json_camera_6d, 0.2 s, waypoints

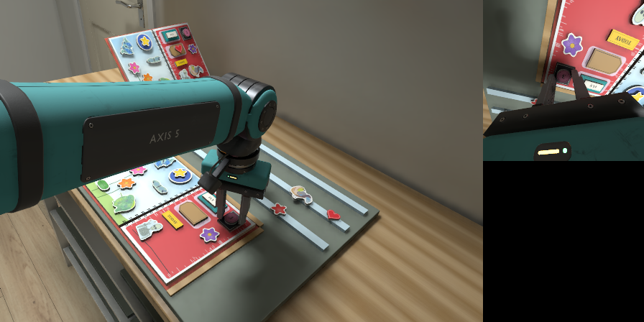R -18 99 619, -9 81 58, -96 -23 17, 31. Camera 492, 9 -81 -59
{"arm": {"position": [-0.018, 0.099, 0.619], "rotation": [-0.275, 0.544, -0.793, -0.957, -0.231, 0.174], "gripper": 0.031}}

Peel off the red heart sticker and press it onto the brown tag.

{"arm": {"position": [-0.013, 0.089, 0.614], "rotation": [-0.277, 0.571, -0.773, -0.960, -0.203, 0.194], "gripper": 0.031}}
